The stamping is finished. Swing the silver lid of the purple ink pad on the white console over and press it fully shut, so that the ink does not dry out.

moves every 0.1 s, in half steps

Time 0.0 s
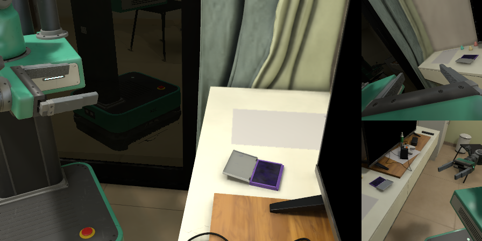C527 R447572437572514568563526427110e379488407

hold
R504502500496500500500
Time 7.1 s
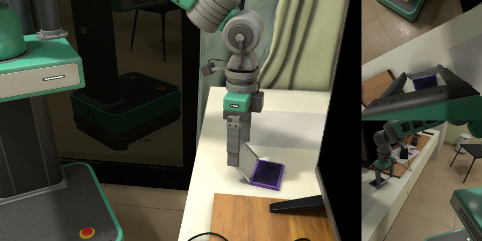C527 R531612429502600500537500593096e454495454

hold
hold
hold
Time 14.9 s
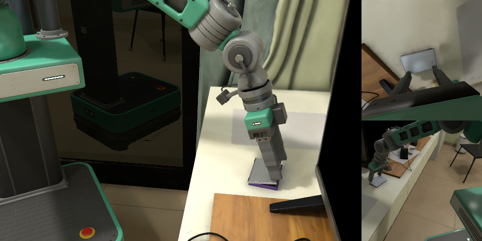C527 R553619420533594487537500593066e457502453

R502514498
R500512500
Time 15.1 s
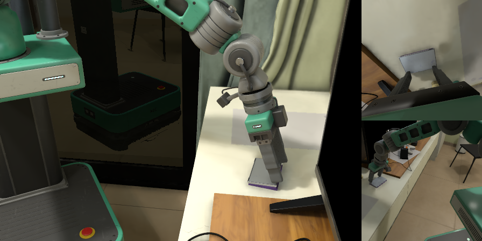C527 R553620420533593487537500593066e457504453

R500512500
R500510500
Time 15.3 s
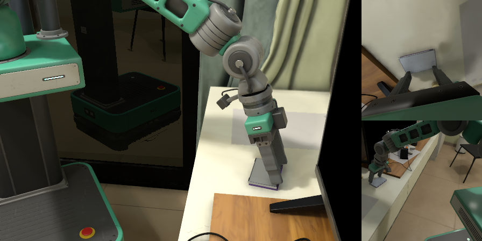C527 R553620420533593487537500593066e457504453

R500508500
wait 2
R498506502500500500540
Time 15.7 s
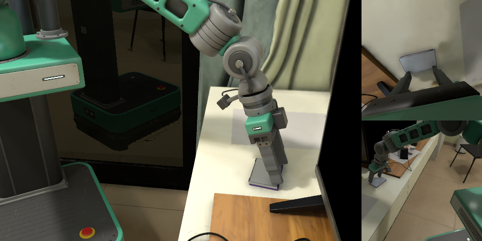C527 R553620420534593487537500593066e457505453

R496496502500500500540
R492480504500500500540
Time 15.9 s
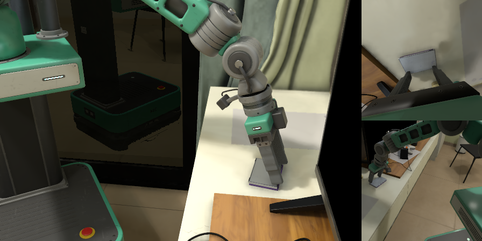C527 R553620420534593487537500593066e457504453

R480450507500500500540
R467428512500500498540
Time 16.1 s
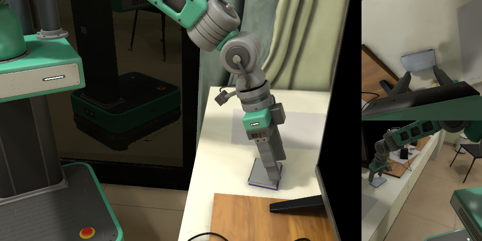C527 R551616421534593487537500593074e456499454

R453424518500500498536
R443430523498500498500
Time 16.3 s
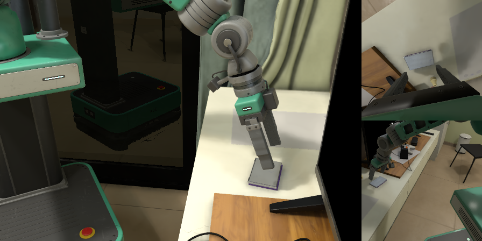C527 R547609422535593486537500593092e452490455

R435438527498500498500
R435446527498500496500
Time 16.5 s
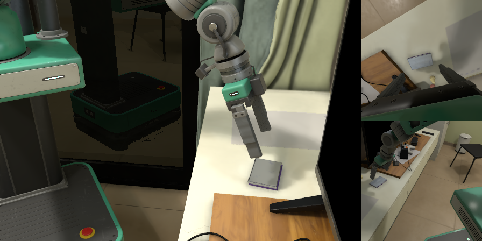C527 R541602425536592486537500593110e447481457

R445462519
R461478514
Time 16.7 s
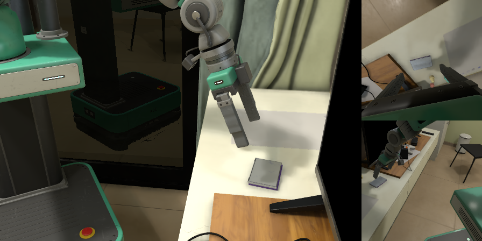C527 R535597427538591485537500593110e442474459

R482492507500500500500
hold
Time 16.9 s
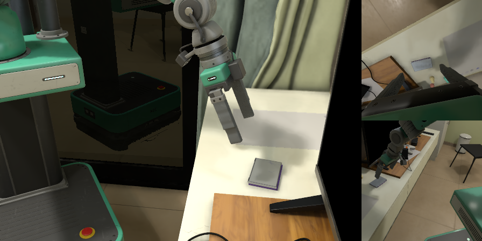C527 R532597428538591485537500593110e440472459

R500498500
hold
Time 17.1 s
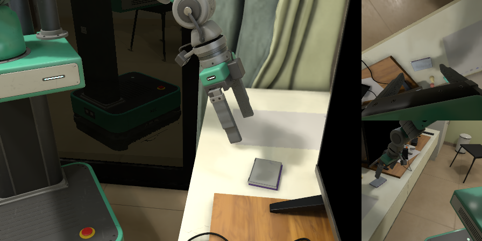C527 R532596428538591485537500593110e440472459

hold
hold
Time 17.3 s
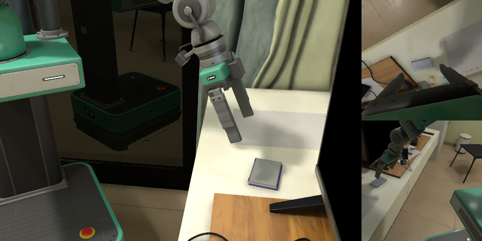C527 R532596428538591485537500593110e440472459

hold
hold
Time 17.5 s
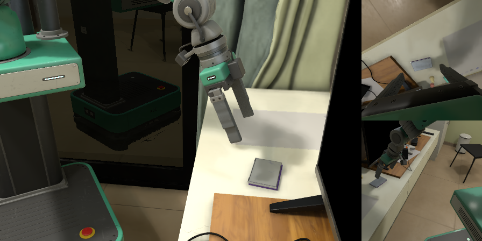C527 R532596428538591485537500593110e440472459

hold
hold
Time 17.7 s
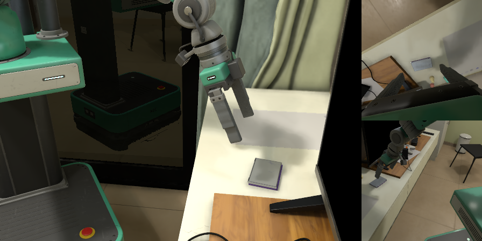C527 R532596428538591485537500593110e440472459

done
